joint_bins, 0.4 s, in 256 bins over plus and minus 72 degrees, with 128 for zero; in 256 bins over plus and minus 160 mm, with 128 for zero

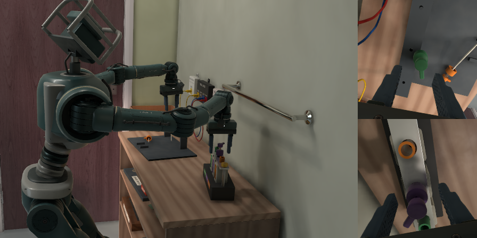R joints 85 7 -76 54 -102 97 146, 582 -45 159, 1 1 -100, -98 18 0, 60. L joints 97 56 -93 45 -89 91 -93, 542 553 196, 6 1 -100, -99 -13 -6, 45. Torso joints 380. Base. Camera -46 -1569 689, 28 93 -24, 96 -27 5

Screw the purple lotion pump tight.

130 128 124 127 132 127 47 143 128 128 128 128 128 128 128 105 128 128 128 128
